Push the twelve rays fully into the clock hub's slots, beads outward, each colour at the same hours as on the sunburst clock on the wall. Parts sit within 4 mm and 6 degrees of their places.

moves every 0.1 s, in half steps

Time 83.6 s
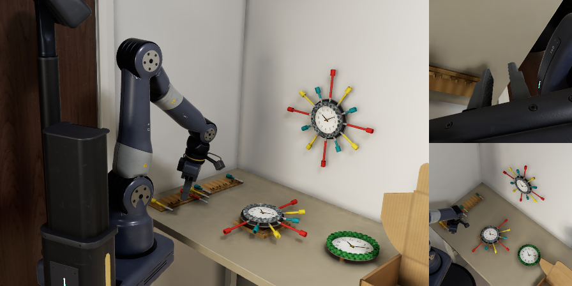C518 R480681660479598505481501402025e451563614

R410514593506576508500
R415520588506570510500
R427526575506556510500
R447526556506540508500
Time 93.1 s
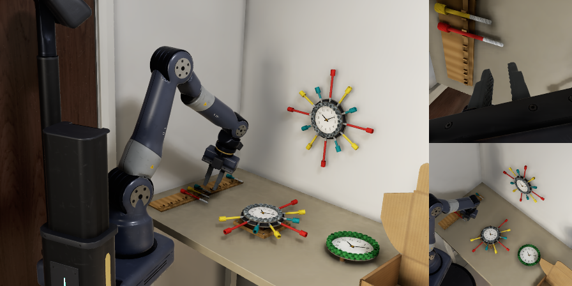C518 R502680684470595510593531479025e472571632

R474502601541418487500
R475506599540418482500
R475512599539420480500
R476520593533426480500
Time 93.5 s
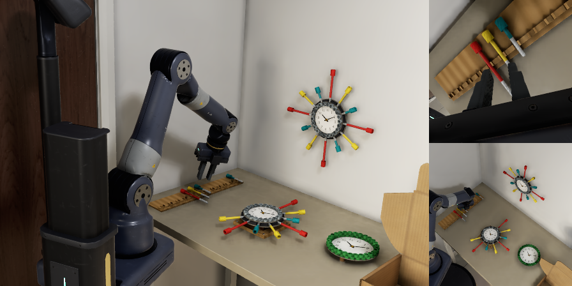C518 R496682705474595519589515544025e471573640

R479526583526438480500
R485526562521458485500
R490522543513474489500
R495514524507486496500
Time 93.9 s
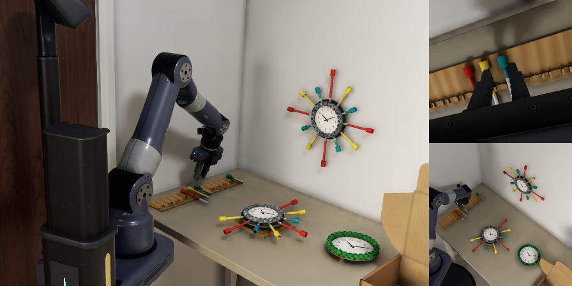C518 R493687718477594524573500569025e471577648

R500506508502496499500
R502502501
hold
hold
hold
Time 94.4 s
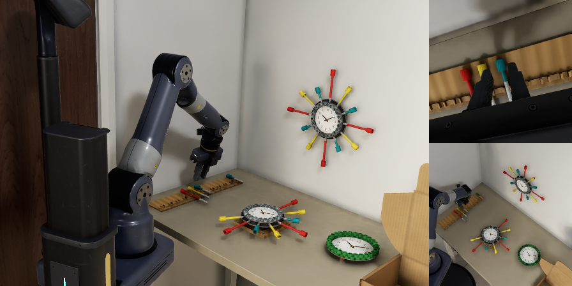C518 R493688718478594524572499569025e472578650

hold
hold
R501498496
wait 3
R495516503
